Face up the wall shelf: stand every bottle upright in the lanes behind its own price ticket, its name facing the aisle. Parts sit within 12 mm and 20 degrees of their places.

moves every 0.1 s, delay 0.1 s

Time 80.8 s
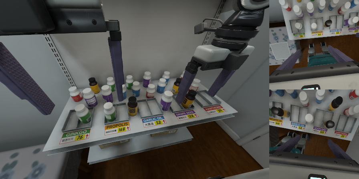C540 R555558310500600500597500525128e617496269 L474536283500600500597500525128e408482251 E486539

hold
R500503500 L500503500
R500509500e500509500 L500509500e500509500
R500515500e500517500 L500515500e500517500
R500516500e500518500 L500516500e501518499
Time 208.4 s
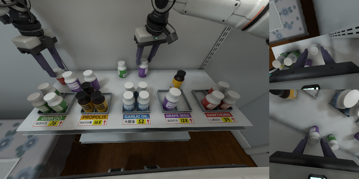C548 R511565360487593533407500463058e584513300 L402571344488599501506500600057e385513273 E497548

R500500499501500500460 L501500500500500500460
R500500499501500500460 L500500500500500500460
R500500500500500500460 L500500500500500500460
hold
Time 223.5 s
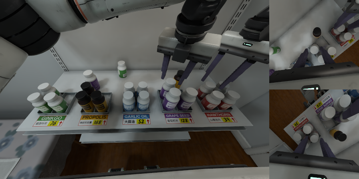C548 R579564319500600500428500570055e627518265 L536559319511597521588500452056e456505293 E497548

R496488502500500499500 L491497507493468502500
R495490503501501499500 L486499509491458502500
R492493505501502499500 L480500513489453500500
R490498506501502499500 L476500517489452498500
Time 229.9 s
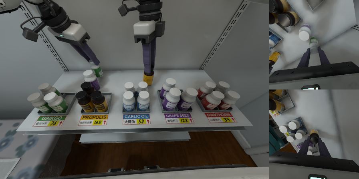C548 R513559334511599493555500583036e568498297 L446561350515593533409500541035e386512274 E497548

R443500489501543500500e455500498 L466500469500475501500
R445500484501543501500e462499495 L471500463500475500500
R449499478501543501500e470496492 L476500458499474500500
R454499474500543501500e476493491 L480499457499475500500
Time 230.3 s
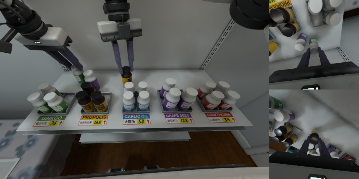C548 R485559328504599488597499525036e544497295 L429561335500593536400500498035e375512258 E497548

R461500474500542501500e484491490 L485499461499477500500
R468500477500542501500e491493493 L488500467499479500500
R477501482500539500500e497496496 L492501475499484500500
R483501487500533501500e499495497 L495502482499489500500
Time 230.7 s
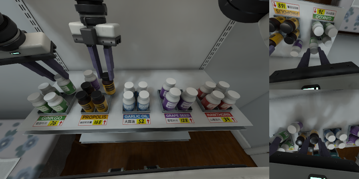C548 R468559317496599489593500463036e539494292 L423561319488593534406501466035e371512252 E497548

R490504492500522501500e500496498 L497504490499493500500
R496506496499512500500e500498499 L499506495
R499510499 L500511498
R499514500 L500514500500500500500
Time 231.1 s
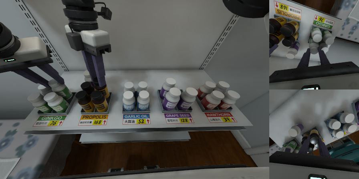C548 R464561314493599490579500438036e539493291 L422563315485593532409500458035e371513251 E497548

R500513500 L500513500
R501510500500500500510 L500510500500500500510
R501506500500500500507 L500505500500500500509
L500502500
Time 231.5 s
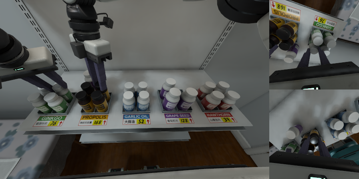C548 R464567314492599490578500438036e539495293 L422568315485593532409500458035e370515251 E497548

hold
hold
hold
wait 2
R500493500 L500493500
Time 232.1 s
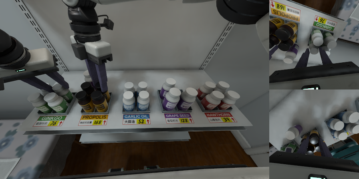C548 R464567314492599490578500438043e539495293 L422569315485593532409500458044e370515251 E497548

R500487500 L500487500
R500485500 L500485500
R501486500 L500485500500500500514
R505488503 L500485501
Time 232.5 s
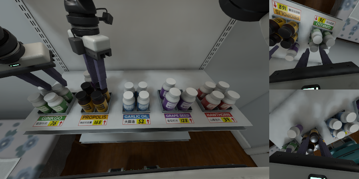C548 R464562314492599490578500438043e539494292 L422564315485594532409500458044e370514251 E497548

R511492507 L501486501
R522496512501500499500e517494500 L503489502499500500500
R533499516502500499500e525493501 L505494503
R543500518503500498500e534493502 L508498505498500499500
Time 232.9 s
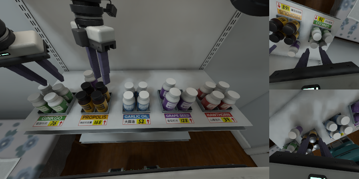C548 R470559317493599491578500438043e543492292 L422558315485594532409500457044e372511252 E497548

R552500520503500497500e539493501 L511499507496500498500
R558500518504500496500e543492497 L514500510494499497500
R561500514505500496500e545493493 L518501512494499497500
R561500509504500497500e547495491 L521501514493500497500
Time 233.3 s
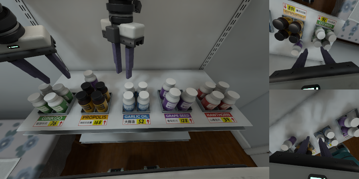C548 R495559326497600497578500438043e565488291 L428558319488596525410500457058e377508260 E497548

R562500504e549498489 L523500516492500496500
R562500499e551501486 L524500516492499496500
R561500494499500499500e551505483 L523500515492499496500
R560499489e549506479 L520500513493500496500
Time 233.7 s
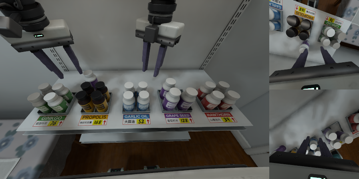C548 R522559327498600500578501438043e589489285 L438558326493599512410499456058e387505271 E497548

R558500486e547508475 L517501512494500496500
R551500484e542509474 L514502510495500497500
R543500484e534510476 L512502508496500498500
R533500486 L508501506497499498500
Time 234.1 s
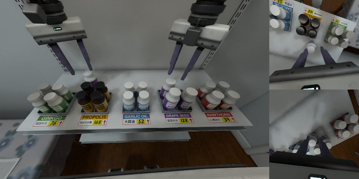C548 R546559321498600499578501438043e608493273 L445558331498600503410500456058e394505278 E497548

R523501489500500499500 L505501504
R513500493 L502501502499500500500
R507500496500500499500 L501500501
hold
